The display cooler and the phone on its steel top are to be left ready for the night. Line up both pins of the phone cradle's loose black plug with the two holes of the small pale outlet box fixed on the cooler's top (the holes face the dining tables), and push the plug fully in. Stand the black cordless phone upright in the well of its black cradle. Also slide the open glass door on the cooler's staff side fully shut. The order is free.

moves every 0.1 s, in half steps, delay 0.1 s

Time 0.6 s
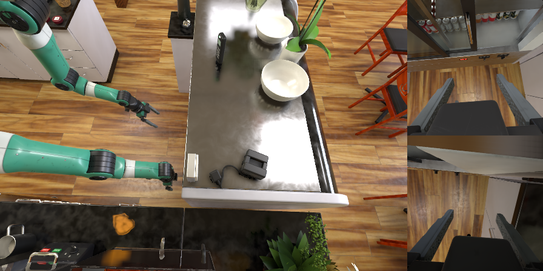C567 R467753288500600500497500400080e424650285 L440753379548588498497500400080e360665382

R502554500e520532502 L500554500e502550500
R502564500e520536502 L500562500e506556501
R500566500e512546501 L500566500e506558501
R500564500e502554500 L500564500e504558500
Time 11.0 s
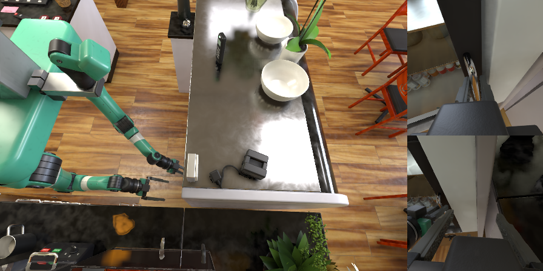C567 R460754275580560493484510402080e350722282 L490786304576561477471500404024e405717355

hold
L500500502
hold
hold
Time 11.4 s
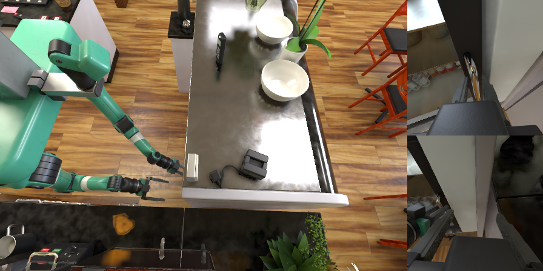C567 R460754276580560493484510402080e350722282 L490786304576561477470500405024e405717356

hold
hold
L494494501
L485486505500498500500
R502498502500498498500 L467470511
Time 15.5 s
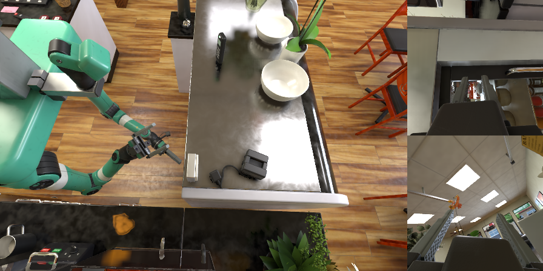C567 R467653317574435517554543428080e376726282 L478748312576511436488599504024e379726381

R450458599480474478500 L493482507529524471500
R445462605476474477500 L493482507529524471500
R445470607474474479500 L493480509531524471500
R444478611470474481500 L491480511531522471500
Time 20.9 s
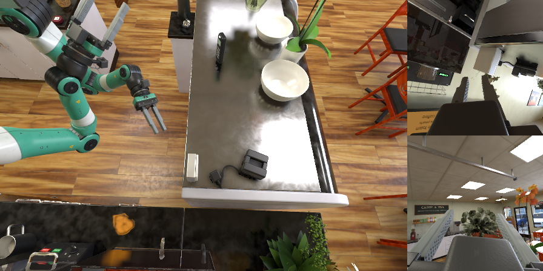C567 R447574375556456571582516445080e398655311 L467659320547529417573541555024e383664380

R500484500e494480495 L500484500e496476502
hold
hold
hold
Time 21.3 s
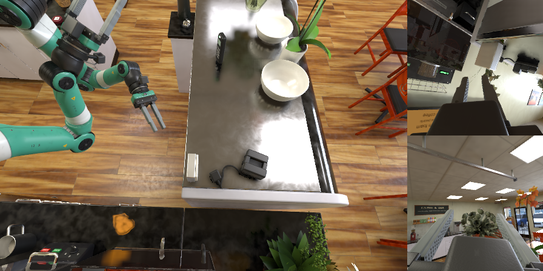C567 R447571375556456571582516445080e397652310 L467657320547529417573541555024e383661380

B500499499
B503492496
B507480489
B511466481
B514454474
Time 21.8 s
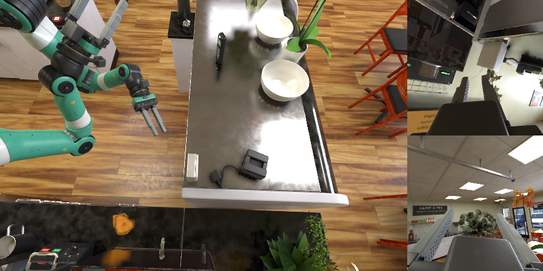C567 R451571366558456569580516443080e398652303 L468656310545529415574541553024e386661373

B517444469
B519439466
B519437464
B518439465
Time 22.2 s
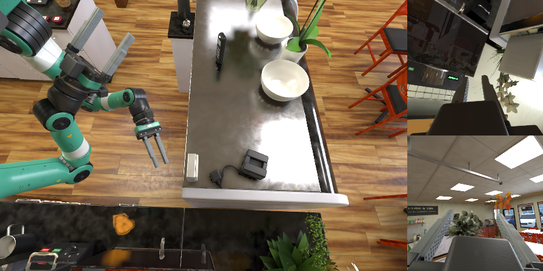C567 R460571335564456563575516436080e402652277 L472656278537529412579541546024e396661348

B517443468
B515452474
B511464480
B507477487
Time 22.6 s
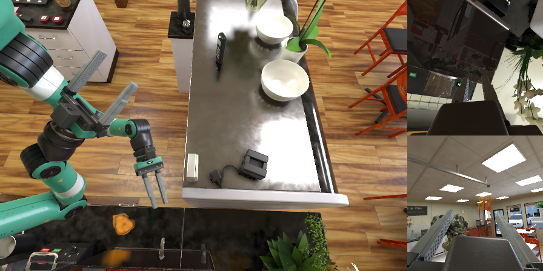C567 R465571308568456558570515430080e403652254 L473656250530529409582541540024e402661326

hold
hold
hold
hold
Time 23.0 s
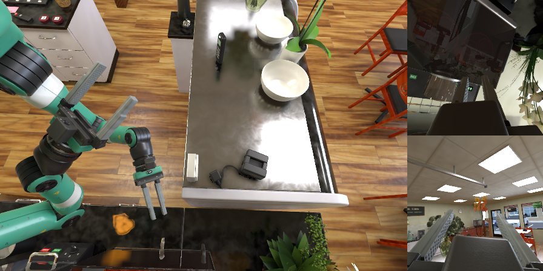C567 R465571305569456558569516429080e402652252 L472656247529529409583541539024e403661324

hold
L502502502502500500532
L513508509509500495500
L530514519517500490500
L557514536524496484500
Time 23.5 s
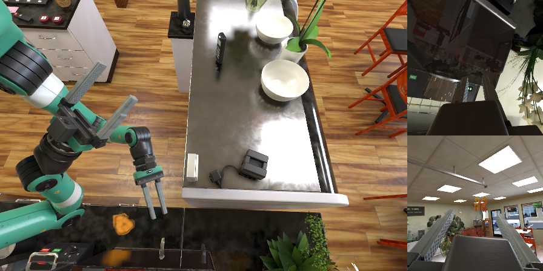C567 R465571305569456558569516429080e402652252 L473657248529531410583539540039e404661323

L581510551528490481500
L598502562526482481500
L604494567524478482500
L604492567522476486500
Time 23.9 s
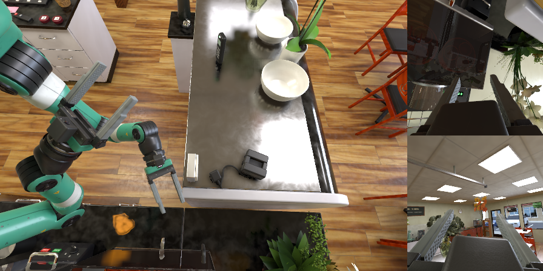C567 R465571305569456558569516429080e402652252 L487659256538541417584523550056e413660322

L604492567521478488500
L602502569525482493500
L597510570530486497500
L588524567538494504500
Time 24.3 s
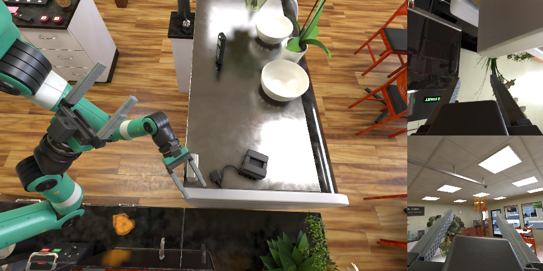C567 R465571305569456558569516429080e402652252 L505658268550548428578510561056e424657321

L574532560541500508500
L555538552541508512500
L536538544539512516500
L518534536536516518500
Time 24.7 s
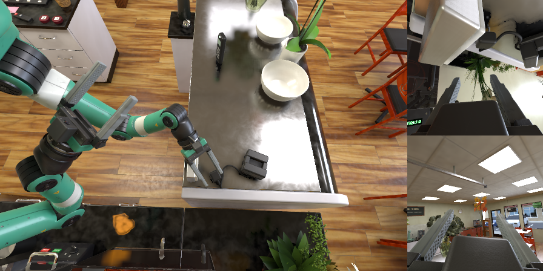C567 R465571305569456558569516429080e402652252 L517664278547566441579500562056e438651321

L509528531534518520500
L499524528530522521500
L493520525528522521500
L488516521522520518500
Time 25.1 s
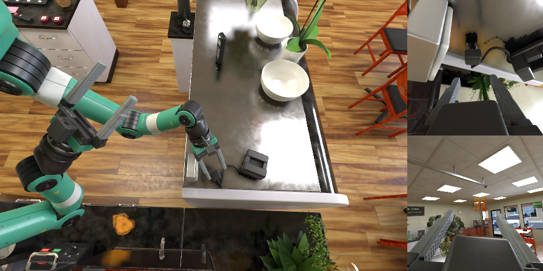C567 R465571305569456558569516429080e402652252 L519669283532581450586498552056e447644320

L488510515517514514500
L491504509509508509500
L496500504506504505500
hold
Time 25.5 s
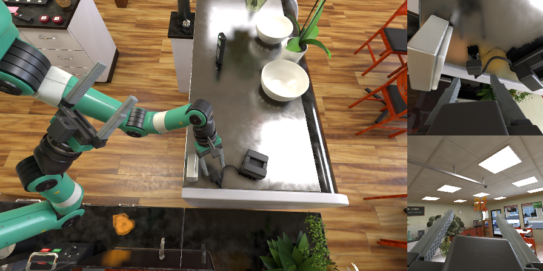C567 R465571305569456558569516429080e402652252 L517670286521587456590501545056e451642319

hold
hold
L502514496
L505530492
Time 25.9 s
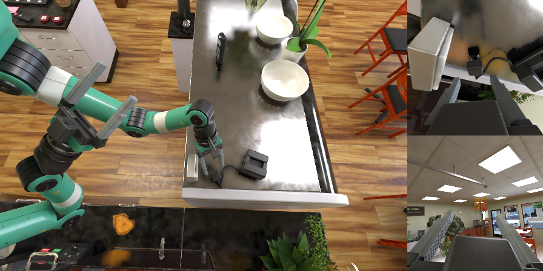C567 R465571305569456558569516429080e402652252 L517670286521588457590501544056e451641319

L507546489
L507550487502500502500
L507544487
L507536487
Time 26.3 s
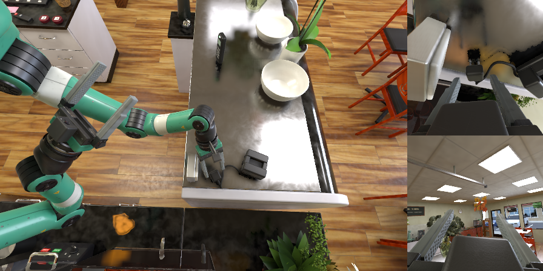C567 R465571305569456558569516429080e402652252 L518678284520588457590501544056e450642318

L505524488
L503516492
hold
hold
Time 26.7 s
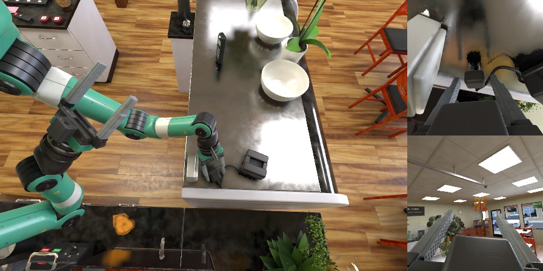C567 R465571305569456558569516429080e402652252 L519682282520588457590501544056e450642317

L500500498
L500500498500500500460
L500500498500500500460
L500500500500500500460
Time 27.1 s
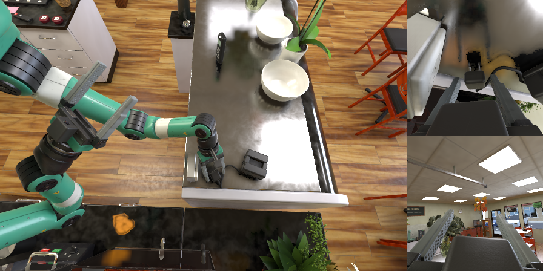C567 R465571305569456558569516429080e402652252 L519682282520588457590501544052e450642317

L500500500500500500460
L500500500500500500463
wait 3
L500482504
L499462506498496500500
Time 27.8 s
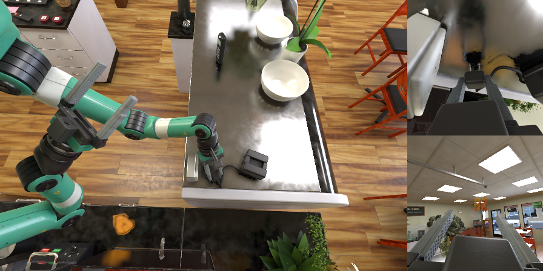C567 R465571305569456558569516429080e402652252 L519682282520588457590501544035e450642317

L501442508495490506500
L499440508493482511500
L499456506490474519500
L500478504490470521500
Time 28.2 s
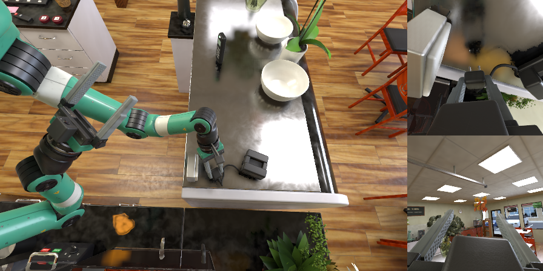C567 R465571305569456558569516429080e402652252 L518673283520588456586506550035e452640318

L500496502487468525500
L502500500487468525500
L502502500489466525500
L502500500490466523500
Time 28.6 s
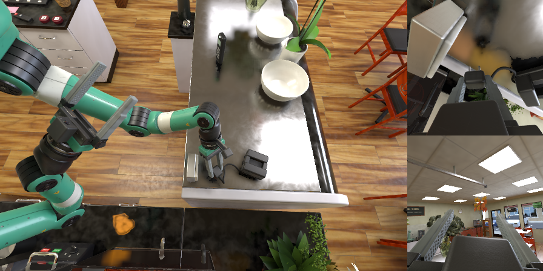C567 R465571305569456558569516429080e402652252 L519672284515587453574522564035e454638319

L502502502490466523500
L502500502490468523500
L502500502489468525500
L502498502489468525500
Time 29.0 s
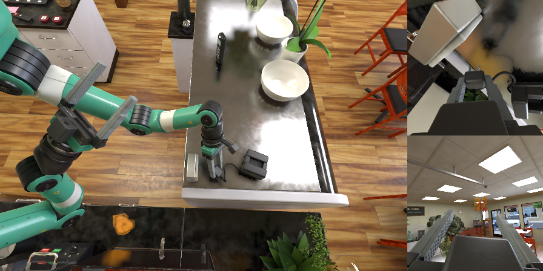C567 R465571305569456558569516429080e402652252 L519672284513586451556535575035e455637320

L500498502491466527500
L500498500491468527500
L500498500491468527500
L502498502491468525500
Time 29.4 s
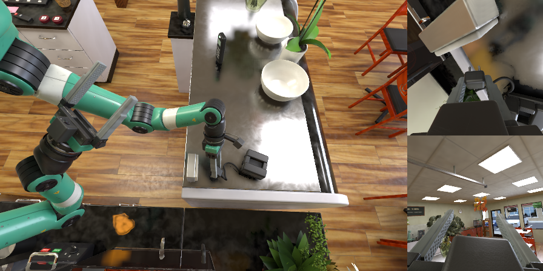C567 R465571305569456558569516429080e402652252 L519672284509585448533547582035e457635321

L502498502491466525500
L500498502491468527500
L500498502491468527500
L500496502493468527500
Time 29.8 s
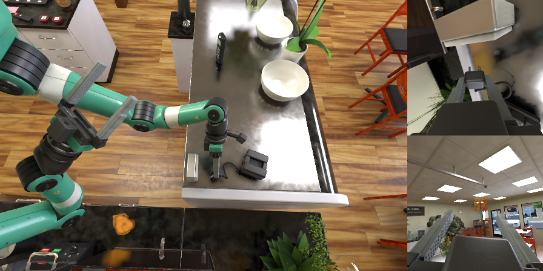C567 R465571305569456558569516429080e402652252 L519671284506583445509555583035e458634322

L502496502493468527500
L502496502493468527500
L502498502493468527500
L500498504493468529500
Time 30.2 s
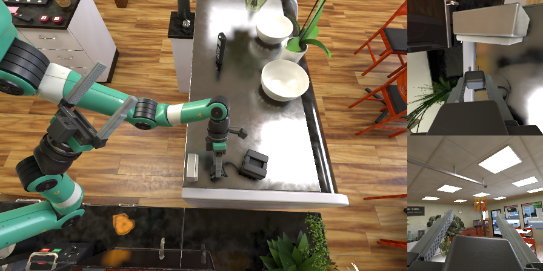C567 R465571305569456558569516429080e402652252 L519671284503581442484558580035e460632323

L500498504493468529500
L500496504493470529500
L500496502493470527500
L500496502495470530500
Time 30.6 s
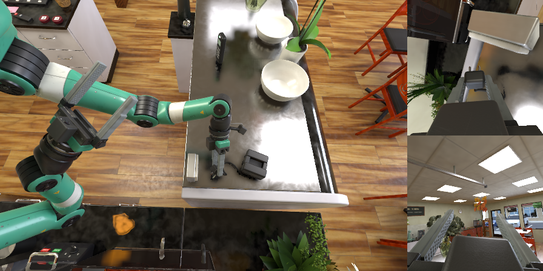C567 R465571305569456558569516429080e402652252 L519670285500579439460557572035e461631324

L500496504495468530500
L500496504495470530500
L500498504495470530500
L500498504495470530500
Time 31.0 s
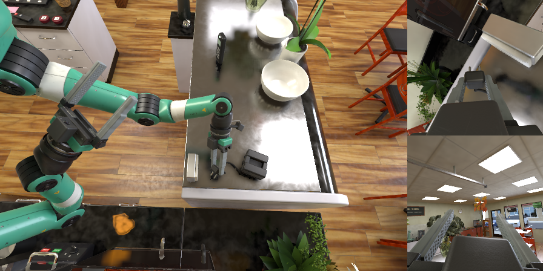C567 R465571305569456558569516429080e402652252 L519670285498577436439550561035e462630325

L500498504495470530500
L500498504495470532500
L500498504495470532500
L501498506495470532500
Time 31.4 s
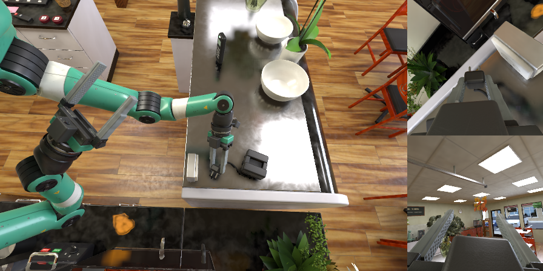C567 R465571305569456558569516429080e402652252 L519670286496574433421539547035e463628327

L501498506495470530500
L499498506495470532500
L500498504495470532500
L499498506495472532500
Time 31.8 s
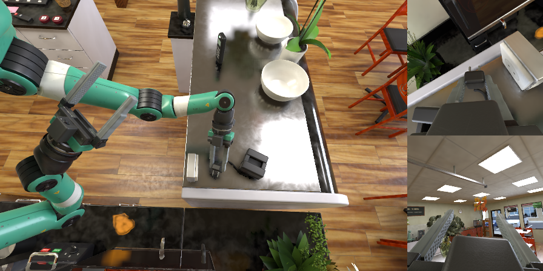C567 R465571305569456558569516429080e402652252 L519669287496571430408524530035e463627328

L499500506495472532500
L499500508495472532500
L499500506495476526500
L500500504498482520500
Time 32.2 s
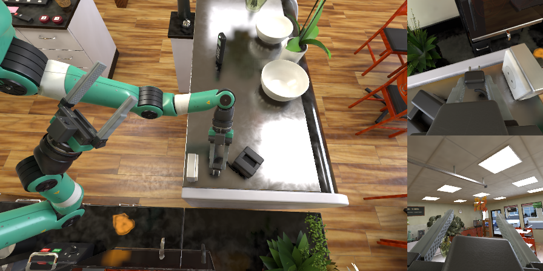C567 R465571305569456558569516429080e402652252 L519669288495568427401507514035e464626330

hold
L498500500499496506500
hold
hold
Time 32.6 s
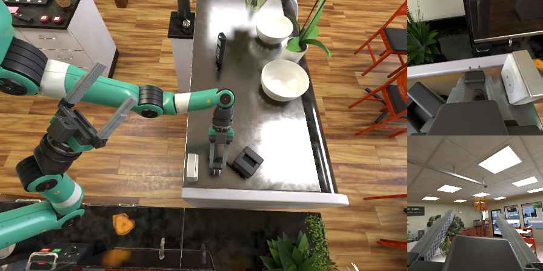C567 R465571305569456558569516429080e402652252 L519669288495567426400501508035e464626330

L500500500
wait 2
B500501500
B499503497
B497508491
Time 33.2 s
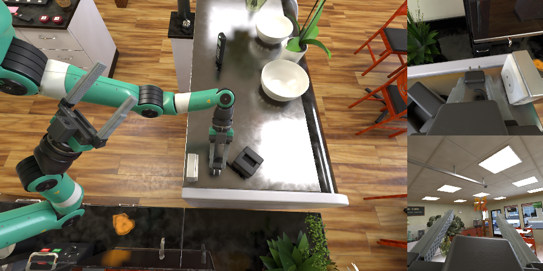C567 R465571306569456558569516429080e402652252 L519669288494567426400501508035e464626330

B495514484
B493520477
B492526471
B491531464
